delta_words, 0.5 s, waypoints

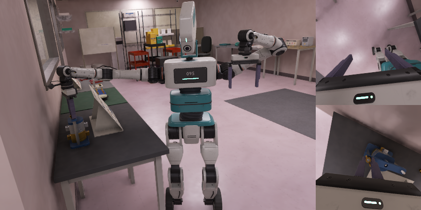R -519 439 1220, 0 100 1, -58 -1 81, 20. L 441 325 1206, 0 100 0, -100 0 9, 128. Base. Camera 1498, -2 32 95, 100 7 0

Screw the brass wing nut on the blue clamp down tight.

R right 1 near 1 cw 25 close 20 L right 0
